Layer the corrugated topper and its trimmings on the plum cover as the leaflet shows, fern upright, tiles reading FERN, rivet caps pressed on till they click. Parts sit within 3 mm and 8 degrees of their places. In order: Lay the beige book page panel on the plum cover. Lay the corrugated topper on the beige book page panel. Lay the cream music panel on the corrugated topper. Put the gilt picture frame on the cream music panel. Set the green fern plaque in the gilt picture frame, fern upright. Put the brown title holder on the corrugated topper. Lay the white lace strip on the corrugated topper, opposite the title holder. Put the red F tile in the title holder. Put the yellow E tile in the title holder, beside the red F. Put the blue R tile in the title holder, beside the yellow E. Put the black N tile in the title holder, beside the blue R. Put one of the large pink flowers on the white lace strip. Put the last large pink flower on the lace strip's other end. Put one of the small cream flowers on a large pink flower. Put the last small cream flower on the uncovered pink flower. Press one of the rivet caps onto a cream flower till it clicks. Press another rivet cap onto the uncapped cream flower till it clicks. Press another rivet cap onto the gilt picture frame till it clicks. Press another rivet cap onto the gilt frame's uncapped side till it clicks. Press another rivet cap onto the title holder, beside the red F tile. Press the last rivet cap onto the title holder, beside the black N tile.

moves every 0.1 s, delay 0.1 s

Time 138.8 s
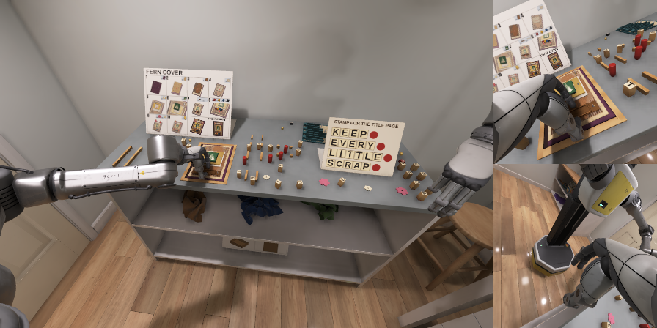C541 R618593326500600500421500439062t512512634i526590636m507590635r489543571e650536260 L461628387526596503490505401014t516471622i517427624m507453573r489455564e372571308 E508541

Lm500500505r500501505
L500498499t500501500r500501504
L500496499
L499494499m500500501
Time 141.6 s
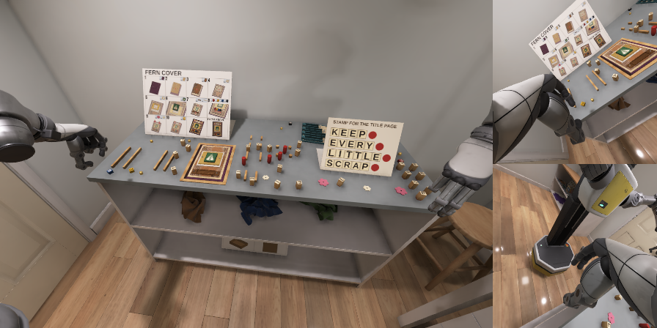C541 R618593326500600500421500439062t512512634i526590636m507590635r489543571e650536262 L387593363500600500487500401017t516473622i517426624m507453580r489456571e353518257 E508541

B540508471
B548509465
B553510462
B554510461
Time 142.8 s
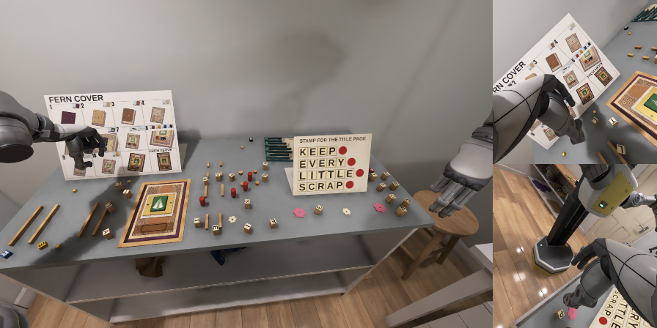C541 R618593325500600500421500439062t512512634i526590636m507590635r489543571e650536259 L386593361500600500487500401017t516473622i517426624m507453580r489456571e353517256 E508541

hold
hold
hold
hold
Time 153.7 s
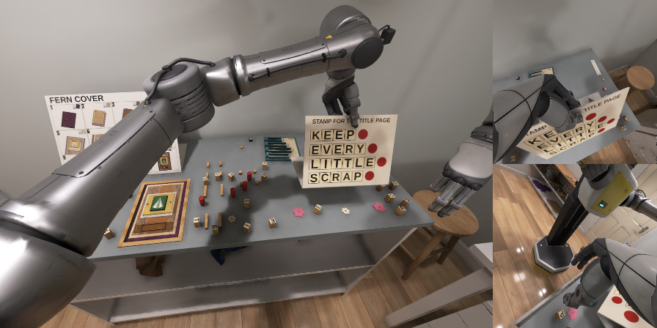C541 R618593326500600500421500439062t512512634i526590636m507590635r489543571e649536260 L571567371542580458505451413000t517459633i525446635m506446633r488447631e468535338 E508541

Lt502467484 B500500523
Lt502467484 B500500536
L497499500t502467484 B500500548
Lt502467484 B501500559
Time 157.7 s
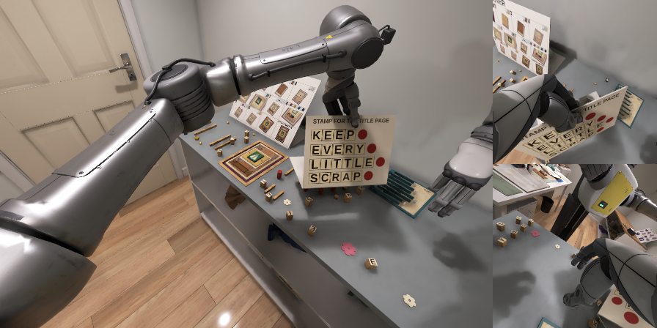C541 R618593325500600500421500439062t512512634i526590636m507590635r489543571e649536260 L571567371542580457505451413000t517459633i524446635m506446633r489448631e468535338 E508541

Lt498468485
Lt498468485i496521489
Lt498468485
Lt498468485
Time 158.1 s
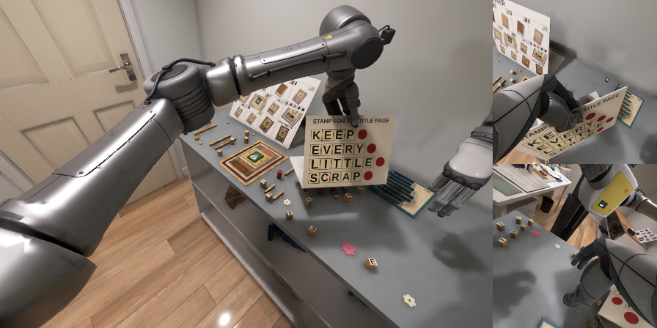C541 R618593326500600500421500439062t512512634i526590636m507590635r489543571e649536260 L571567371542580457505451413000t517459633i524446635m506446633r489448631e468535338 E508541

Lt498468484 E493500
Lt498468484 E474500
Lt497468484 E444500
Lt497468485 E410500
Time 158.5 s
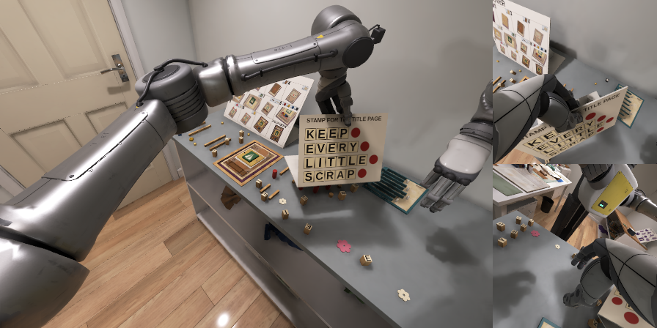C541 R613593332500600500424500435062t512512634i526590636m507590635r489543571e647536268 L563567375545580460509451413000t517459633i524446635m506446633r489448631e462535337 E505541

Lt497468485 E380500
Lt497468485 E358500
Lt497468485 E347500
Lt497468485 E347500
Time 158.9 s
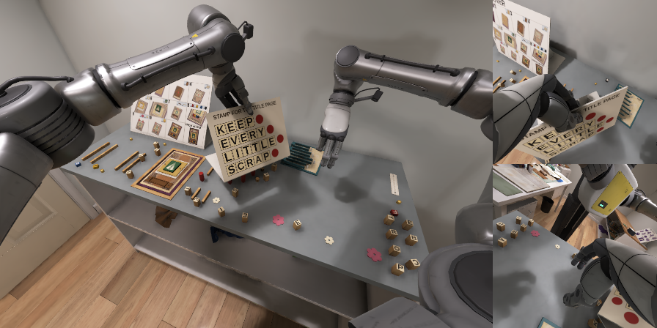C541 R550593373500600500464500407062t512512634i526590636m507590635r489543571e611536333 L486567388558580486550451428000t517459633i524446635m506446633r489448631e416535306 E477541

Lt497468485 E358500
Lt497468485 E380500
Lt497468485 E411500
Lt497468485 E446500
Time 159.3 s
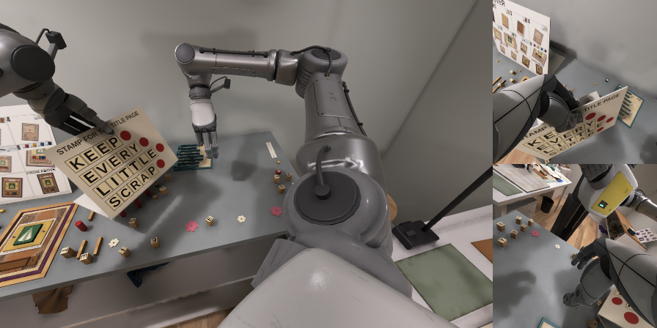C541 R463593377500600500521500402062t512512634i526590636m507590635r489543571e536536378 L401567354556580520581451467000t517459633i524446635m506446633r489448631e388535247 E443541

Lt497468485
Lt496468485
Lt496468485
Lt496468485
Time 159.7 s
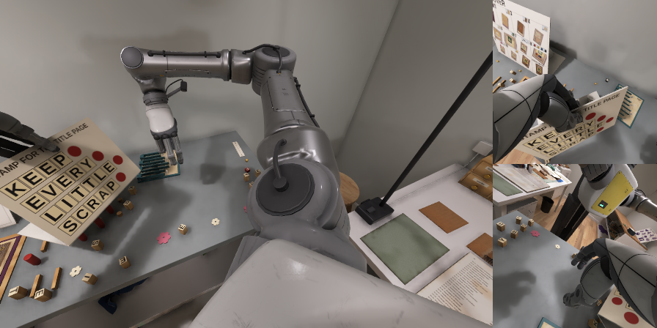C541 R444593371500600500534500406062t512512634i526590636m507590635r489543571e516536381 L386567340553580528585451479000t517459633i524446635m506446633r489448631e387535232 E435541

Lt496468485
Lt496468485
Lt496468485 E502500
Lt496469485 E519500
Lt496469485 E548500
Lt496469485 E582500
Lt496469485 E606500
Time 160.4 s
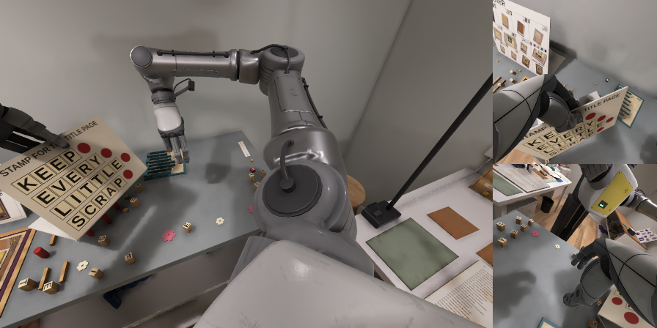C541 R453593374500600500528500404062t512512634i526590636m507590635r489543571e525536380 L393567347555580524583451473000t517459633i524446635m506446633r489448631e387535239 E439541

Lt496469485 E614500
Lt496469485 E601500
Lt495469485 E571500
Lt495469485
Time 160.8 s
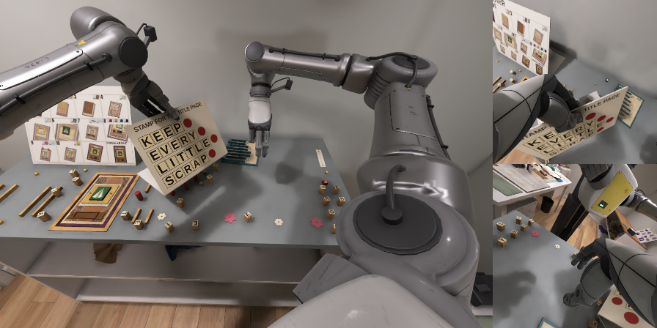C541 R519593381500600500484500401062t512512634i526590636m507590635r489543571e587536354 L454567381560580498563451440000t517459633i524446635m506446633r489448631e402535286 E464541

Lt495469485
Lt495469485
Lt495469485
Lt495469485
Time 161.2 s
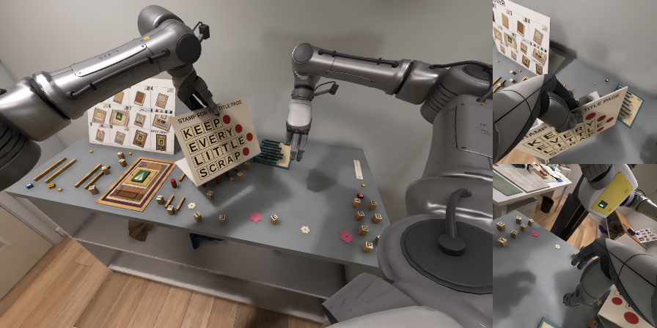C541 R539593377500600500471500404062t512512634i526590636m507590635r489543571e603536342 L474567386559580490555451432000t517459633i524446635m506446633r489448631e410535299 E472541

Lt495469485
Lt495469485
Rt500499500i500502500m500498500 Lt495469485
Rt499494501i497509501m499483493 Lt495469485
Rt498486501i494516501m499463473 Lt495469485
Rt497482499i493516499m500462454 Lt495469485
Rt498485498i496512497m498478460 Lt495469485
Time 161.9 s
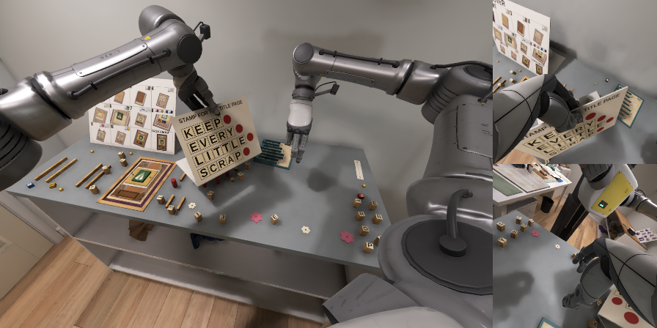C541 R539593376500600500471500404064t511504635i523600637m508569625r489543571e603536341 L474567386559580490555451432000t517459633i524446635m506446633r489448631e410535299 E472541

Lt495469485
Ri497506498 Lt495469485
Rm501500494 Lt494469485
Rt500503501i498501500 Lt494469485
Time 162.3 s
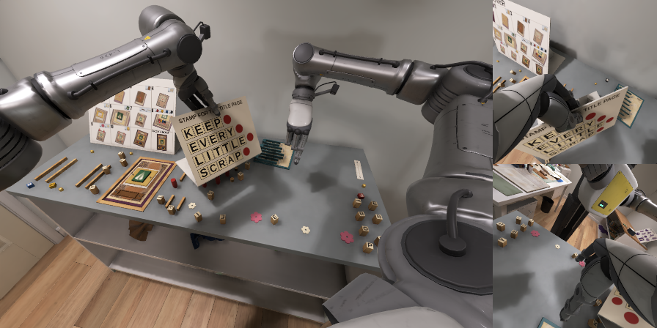C541 R539593376500600500471500404072t509490633i518608636m506547585r489543571e603536341 L474567386559580490555451432000t517459633i524446635m506446633r489448631e410535299 E472541

R508502500t501506501i499496501 Lt494469485
R519506503t502509501i500492501 Lt494469485
R533511506500509499500t502510500i500490500 Lt494469485
R544514509499520498500t502510500i500490500 Lt494469485
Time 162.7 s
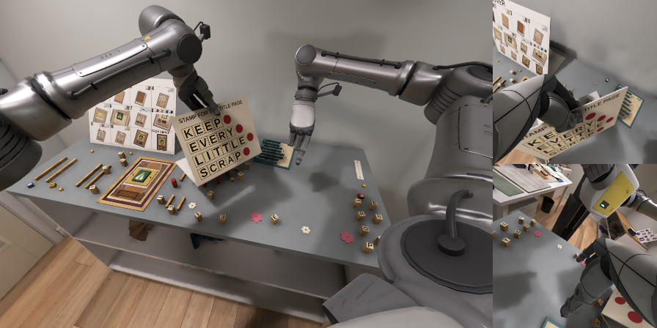C541 R543595377500600500471500404064t510496634i516606636m507547580r489543571e605536340 L474567386559580490555451432000t517459633i524446635m506446633r489448631e410535299 E472541

R549516510499529498500t502509498i500491497 Lt494469485
R547515509499532498500t502509495i500490494 Lt494469485
R544514509498534498500t502510492i500490491 Lt494469485
R541513509498534498500t502510490i500491491 Lt494469485
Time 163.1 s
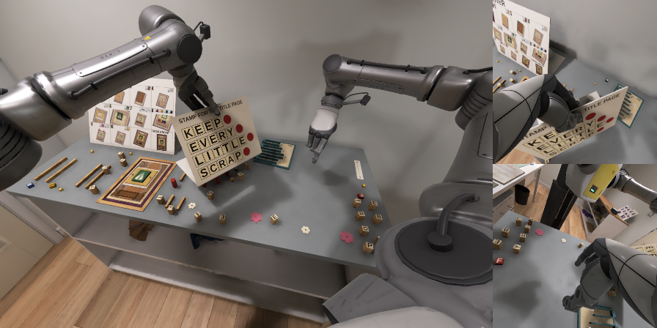C541 R564602382502600496434499425041t512511631i516589631m507547580r489543571e616534330 L474567386559580490555451432000t517459633i524446635m506446633r489448631e410535299 E472541

R540513508498534498500t502510493i500491494 Lt494469485
R540512508498534499500t502509496 Lt494469485
R540512508498534499500t501507499 Lt494469485
R541513508498534499500i501496500 Lt494469485
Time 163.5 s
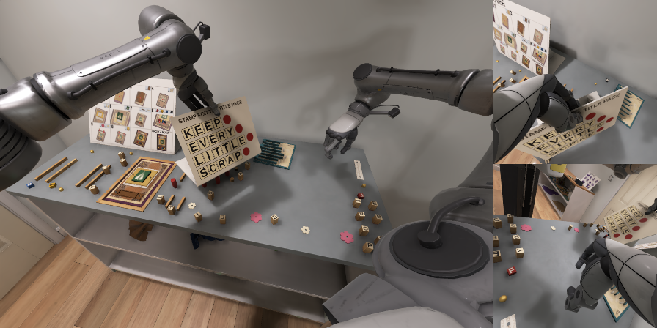C541 R579607386502600492408498461025t515522622i517580624m507547580r489543571e620532324 L474567386559580490555451432000t517459633i524446635m506446633r489448631e410535299 E472541

R544515509498534500500t498495503i500497499m500500499r500500499 Lt494469485
R547516509498534501500t498492502i500499500r499500500 Lt494469485
R546517508498528501500t500497499i500499500m500500501r500500501 Lt494469485
R541517508499520500500t501502498m500500501r500500501 Lt494469485
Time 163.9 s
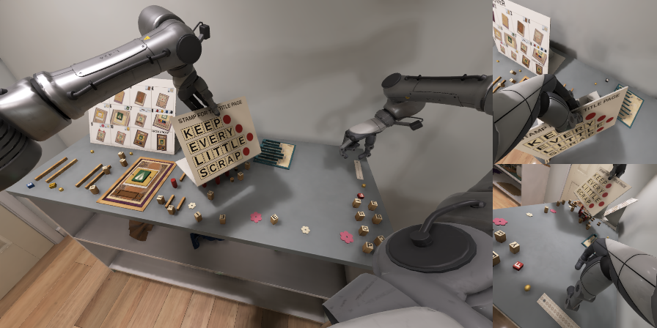C541 R597614391497599488400498509025t514520624i517576623m507547579r489543571e624530319 L474567386559580490555451432000t517459633i524446635m506446633r489448631e410535299 E472541

R528516506500511500500e496512509 Lt494469485
R515514502t501505499 Lt494469485
R505509500t500503499i500497499m500500499r500500499 Lt494469485
R502504498500500499500t500501500i500500501m500500499r500500499 Lt494469485
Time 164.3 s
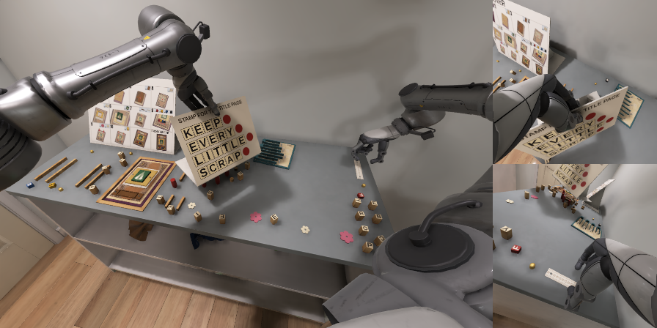C541 R611621394493599487404497529021t515524622i517576623m507547580r489543572e623534320 L474567386559580490555451432000t517459633i524446635m506446633r489448631e410535299 E472541

Ri500501500m500500501r500499500 Lt494469485
R499499499t500501500m500500501r500500501 Lt494469485
Rt500502500 Lt494469485
Lt494469485
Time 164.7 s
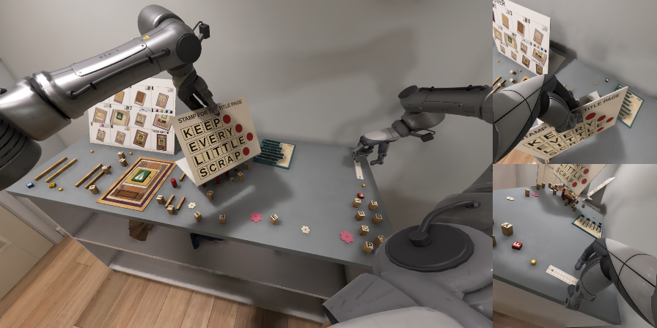C541 R611622394494599487404498529021t515524622i517576623m507547581r489543571e623534321 L474567386559580490555451432000t517459633i524446635m506446633r489448631e410535299 E472541

Lt494469485
Lt494469485
Lt494469485
Lt494469485
Lt494469485
Lt494469485
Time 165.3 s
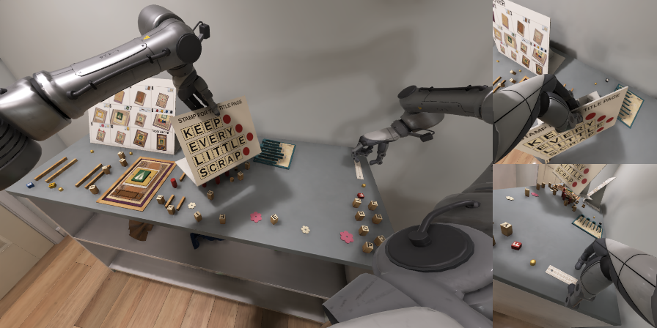C541 R611622394494599487404498529020t516525622i517576623m507547581r489543572e623534321 L474567386559580490555451432000t517459633i524446635m506446633r489448631e410535299 E472541

Lt494469485
R498498497 Lt494469485
Lt494469485
Lt494469485
Lt494469485
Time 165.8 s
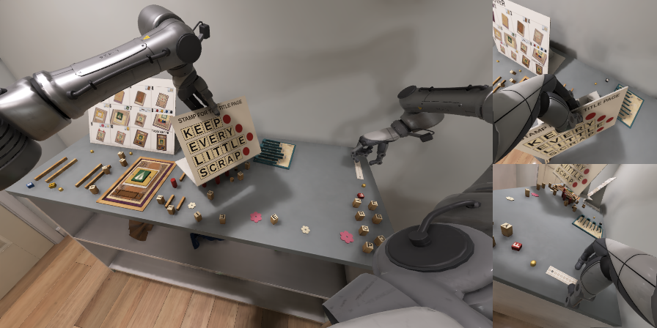C541 R610622393494599487404498529020t516525622i517576623m507547581r489543572e623534321 L474567386559580490555451432000t517459633i524446635m506446633r489448631e410535299 E472541

Lt494469485
R499501499 Lt494469485
R496509498 Lt494469485
R493516497501499500500 Lt494469485
R495516497 Lt494469485
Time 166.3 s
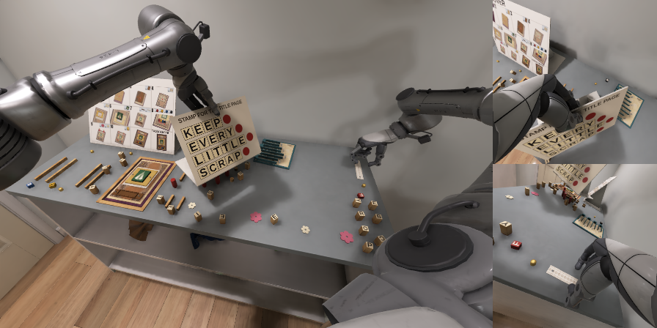C541 R610625393494599487404498529020t516525622i517576623m507547581r489543572e623535321 L474567386559580490555451432000t517459633i524446635m506446633r489448631e410535299 E472541

R498511498 Lt494469485
R499505498500500500500 Lt494469485
R499502498 Lt494469485
Lt494469485
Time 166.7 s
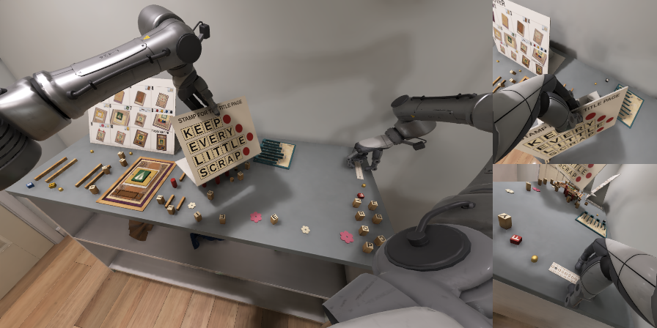C541 R609630393494599487404498528020t516525622i517576623m507547581r489543572e623537322 L474567386559580490555451432000t517459633i524446635m506446633r489448631e410535299 E472541

Lt494469485
Lt494469485
Lt494469485
Lt494469485
Lt494469485
R500499498 Lt494469485
Lt494469485
R499499499 Lt494469485
R499499499 Lt494469485
Lt494469485
Lt494469485
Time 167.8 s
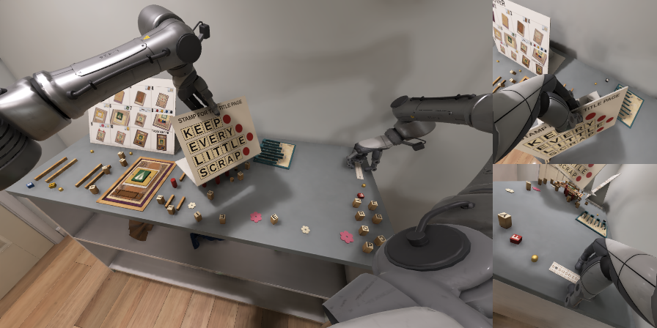C541 R609630393494599487404498528019t516526622i517576623m507547581r489543572e623538322 L474567386559580490555451432000t517459633i524446635m506446633r489448631e410535299 E472541

Lt494469485
Rt500502500i500498500 Lt494469485
Rt501505500i501496500 Lt494469485
Lt494469485
Rt501504500i501496500 Lt494469485
Rt501504500i500496500 Lt494469485
R499496499t501504500i500496500 Lt494469485
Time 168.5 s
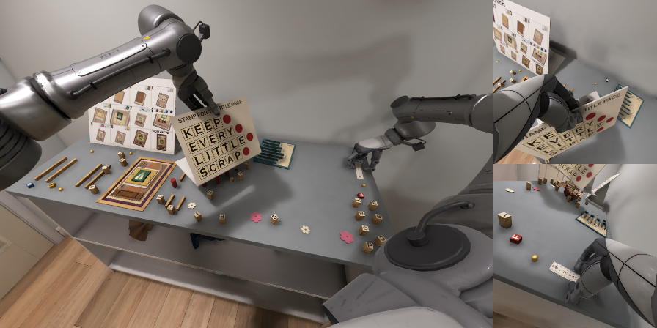C541 R609630393494599487404498528013t516530622i518572623m507547581r489543572e623538322 L474567386559580490555451432000t517459633i524446635m506446633r489448631e410535299 E472541

R499494499t501504500i500496500 Lt494469485
R499492498t501504500i500496500 Lt494469485
R500490498t500504500i500496500 Lt494469485
R500488498t500504500i500496500 Lt494469485
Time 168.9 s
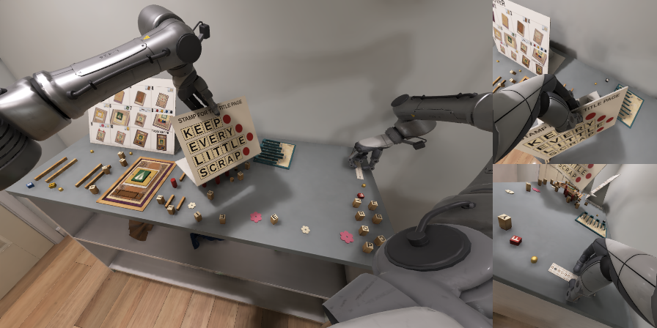C541 R608629393494599487404498528005t517535622i518567623m507547580r489543572e623537322 L474567386559580490555451432000t517459633i524446635m506446633r489448631e410535299 E472541

R499488498t501504500i501495500 Lt494469485
R499491498t501504500i501495500 Lt494469485
Rt501504500i501495500 Lt494469485
Rt500504500i500495500 Lt494469485
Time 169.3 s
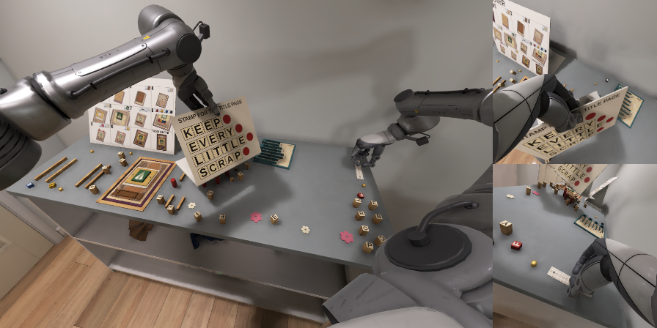C541 R609625393494599487404498528000t518540622i519562624m507547580r489543572e624535321 L474567386559580490555451432000t517459633i524446635m506446633r489448631e410535299 E472541

Rt501504500i500495500 Lt494469485
R500498500t499496500i499503500 Lt494469485
R500493503t499492500i499508499 Lt494469485
R501490506t498489500i499511499 Lt494469485
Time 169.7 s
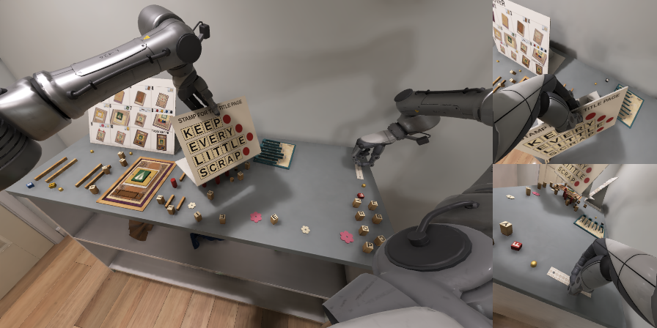C541 R609625393494599487404498528000t518543622i519558624m507547580r489543572e623535321 L474567386559580490555451432000t517459633i524446635m506446633r489448631e410535299 E472541

R500492504t498489500i498511500 Lt494469485
R500496501t498489500i498510500 Lt494469485
Ri499507500 Lt494469485
Lt494469485
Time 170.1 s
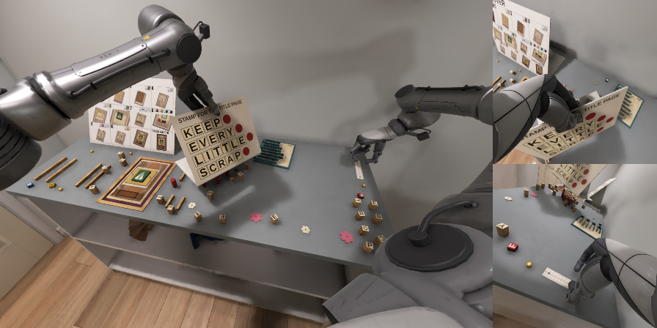C541 R609622395494599487404498528014t516529622i518572623m507547581r489543572e623535321 L474567386559580490555451432000t517459633i524446635m506446633r489448631e410535299 E472541

Lt494469485
Lt494469485
Lt494469485
Lt494469485
Lt494469485
Lt494469485
R499501497 Lt494469485
R499509494 Lt494469485
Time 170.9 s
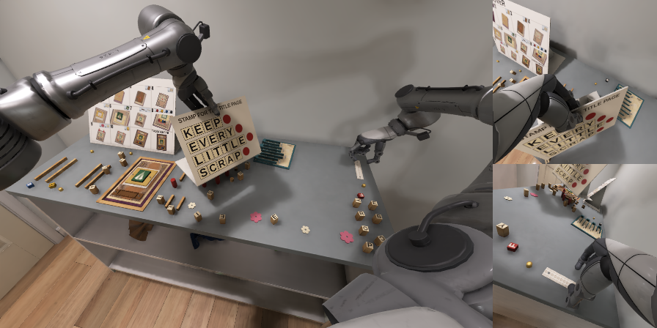C541 R609622395494599487404498528020t516525622i517576623m507547581r489543572e623535321 L474567386559580490555451432000t517459633i524446635m506446633r489448631e410535299 E472541

R499517492 Lt494469485
R499517494 Lt494469485
R499512496 Lt494469485
R499506498 Lt494469485
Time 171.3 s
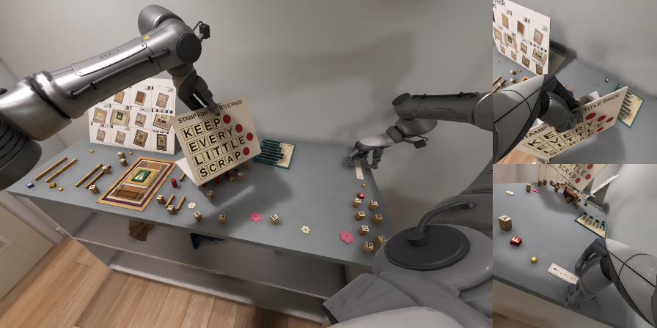C541 R609629393494599487404498528020t516525622i517576623m507547581r489543572e623537322 L474567386559580490555451432000t517459633i524446635m506446633r489448631e410535299 E472541

R499502498 Lt494469485
Lt494469485
Lt494469485
Rt500502500i500498500 Lt494469485
Rt501505500i501495500 Lt494469485
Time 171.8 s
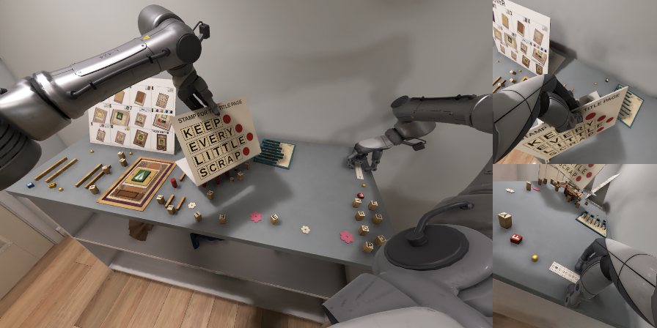C541 R609630393494599487404498528020t516525622i517576623m507547581r489543572e623538322 L474567386559580490555451432000t517459633i524446635m506446633r489448631e410535299 E472541

Lt494469485
Rt501505500i501495500 Lt494469485
Rt501504500i500496500 Lt494469485
Rt501504500i500496500 Lt494469485
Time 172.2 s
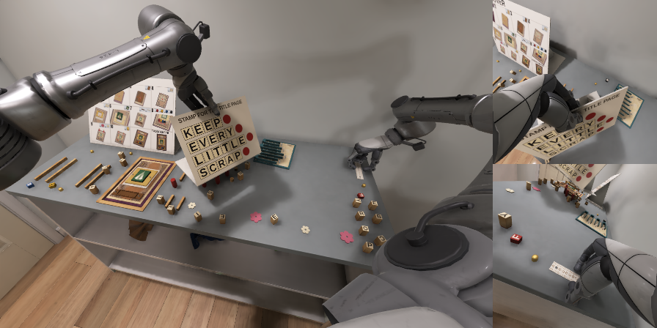C541 R609630393494599487404498528011t516531622i518570623m507547581r489543572e623538322 L474567386559580490555451432000t517459633i524446635m506446633r489448631e410535299 E472541

Rt501504500i500495500 Lt494469485
Rt501504500 Lt494469485
Rt501504500i501495500 Lt494469485
Rt500501499i500498499r500500499 Lt494469485
Rt500504499i500496498m500500497r500500497 Lt494469485
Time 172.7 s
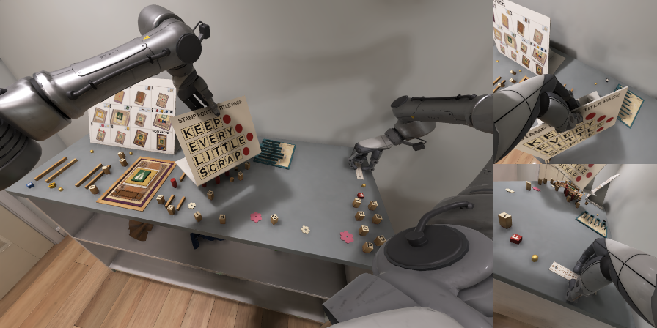C541 R609630393494599487404498528005t517535622i518567624m507547580r489543572e623538322 L474567386559580490555451432000t517459633i524446635m506446633r489448631e410535299 E472541

Lt494469485
Ri501495498m500500496r500500497 Lt494469485
Rm500500497r500500497 Lt494469485
Rm500500497r500500497 Lt494469485
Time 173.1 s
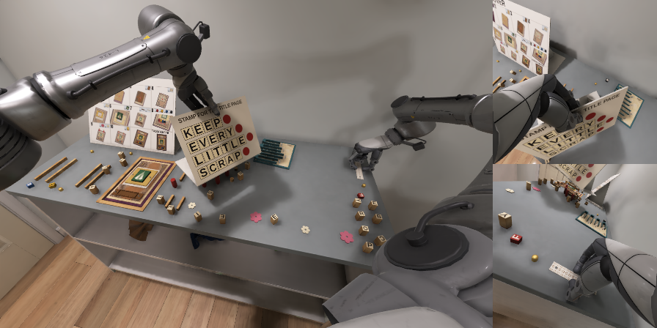C541 R609630393494599487404498528005t517535622i518566624m507547577r489543569e623538322 L474567386559580490555451432000t517459633i524446635m506446633r489448631e410535299 E472541

R500497499m500500497r500500497 Lt494469485
R500495499 Lt494469485
R499492499m500501498r500501498 Lt494469485
R499490498 Lt494469485
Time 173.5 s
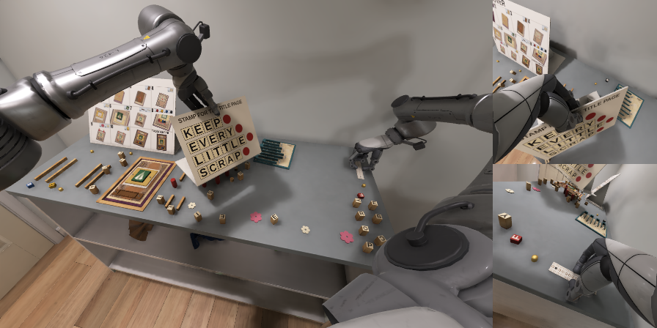C541 R609629393494599487404498528006t517535623i519566624m507547573r489544565e623538322 L474567386559580490555451432000t517459633i524446635m506446633r489448631e410535299 E472541

R499488498 Lt494469485
R500487498 Lt494469485
R500491498 Lt494469485
Lt494469485
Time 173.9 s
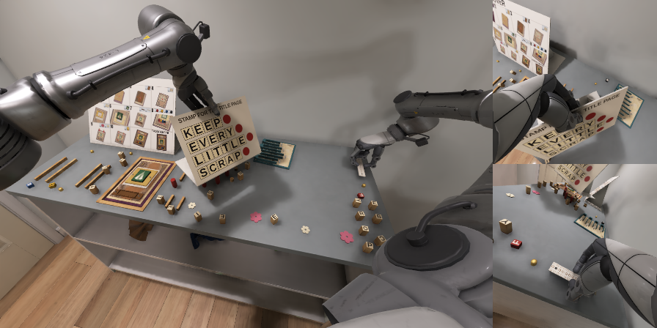C541 R609625393494599488404498528006t517535623i519566624m507548572r489544564e624535320 L474567386559580490555451432000t517459633i524446635m506446633r489448631e410535299 E472541

R499499499 Lt494469485
Lt494469485
R498496499 Lt494469485
R495486497 Lt494469485
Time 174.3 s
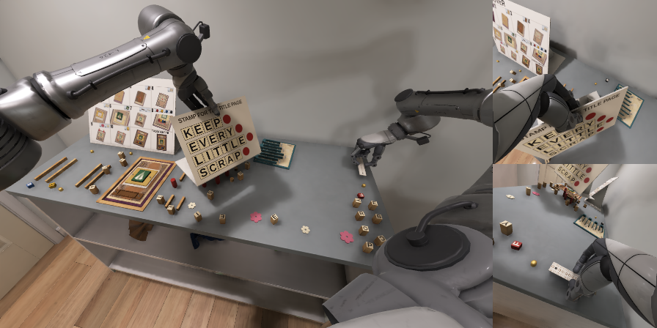C541 R609625393494599487404498528006t517535623i519566624m507548572r489544564e624535320 L474567386559580490555451432000t517459633i524446635m506446633r489448631e410535299 E472541

R487476495500499500500 Lt494469485
R471472492501498499500 Lt494469485
R455472489502496499500 Lt494469485
R445474486503494499500 Lt494469485
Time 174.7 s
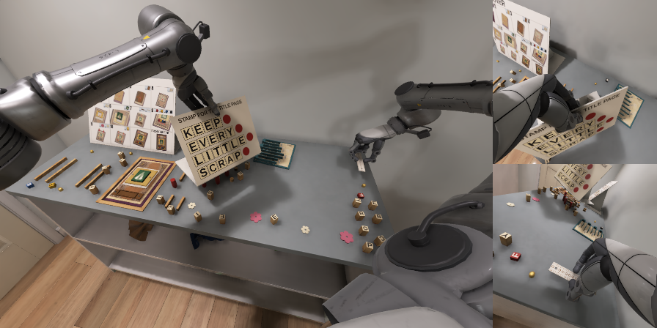C541 R603617392495599488404498527006t517535623i519566624m507548572r489544564e625530317 L474567386559580490555451432000t517459633i524446635m506446633r489448631e410535299 E472541

R441476485504493499500 Lt494469485
R439477485504492499500 Lt494469485
R439477485504492499500 Lt494469485
R439476484504492500500 Lt494469485
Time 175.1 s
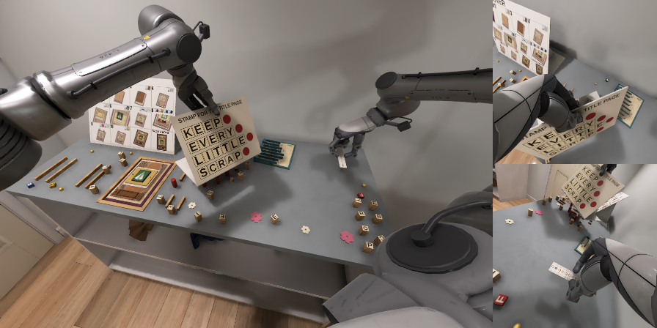C541 R579608386498600492401500517006t517535623i519566624m507548572r489544564e626522312 L474567386559580490555451432000t517459633i524446635m506446633r489448631e410535299 E472541

R439477484505493500500 Lt494469485
R440477484504494500500 Lt494469485
R442478485503494500500 Lt494469485
R451481488 Lt494469485
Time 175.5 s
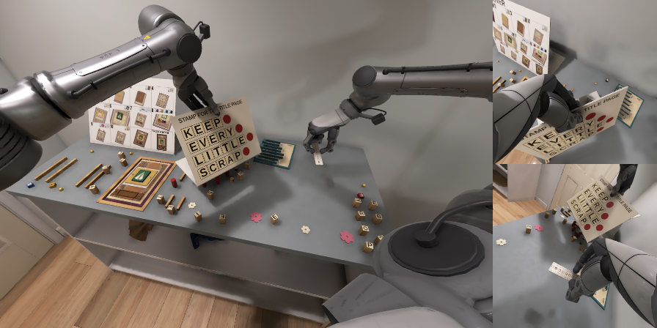C541 R554598380500600498400500507006t517535623i519566624m507548572r489544564e625522313 L474567386559580490555451432000t517459633i524446635m506446633r489448631e410535299 E472541

R462486491501498501500e493505514 Lt494469485
R479492494 Lt494469485
Lt494469485
Lt494469485
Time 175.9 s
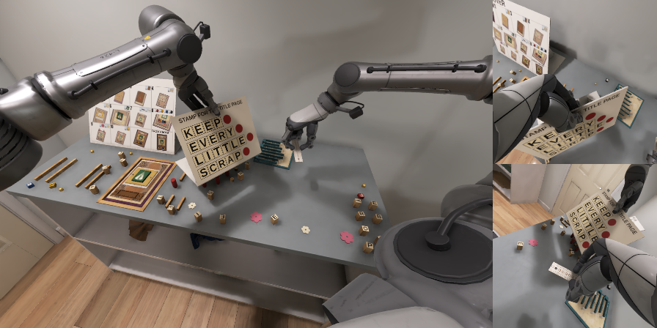C541 R538593377500600500400500503006t517535623i519566624m507548572r489544564e623523318 L474567386559580490555451432000t517459633i524446635m506446633r489448631e410535299 E472541

Lt494469485
Lt494469485
Rt501505498i500496499m500500499r500501500 Lt494469485
Lt494469485 B502503498
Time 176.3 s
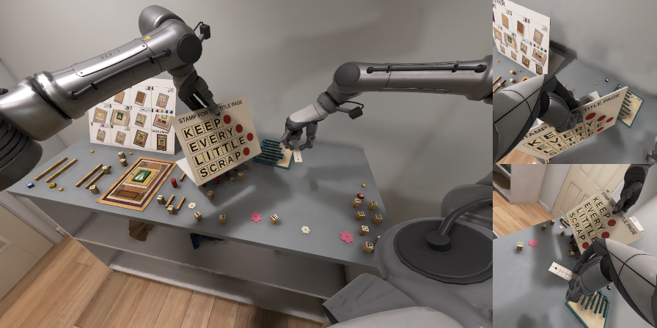C541 R538593377500600500400500503006t517535623i519566624m507548572r489544564e623523318 L474567386559580490555451432000t517459633i524446635m506446633r489448631e410535299 E472541

Lt494469485 B506510494
Lt494469485 B512519489
Lt494469485 B518529483
Lt494469485 B523538478
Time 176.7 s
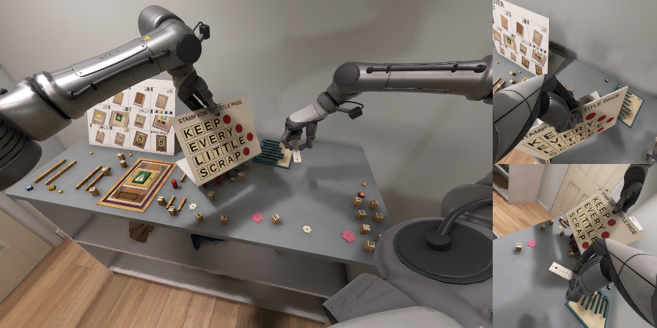C541 R537593377500600500400500503006t517535622i518567625m507548571r489545564e621524318 L474567386559580490555451432000t517459633i524446635m506446633r489448631e408535299 E472541

Lt494469485 B528546473
R499498498 Lt494469485 B532551470
Lt494469485 B535555467
Lt494469485 B537558466
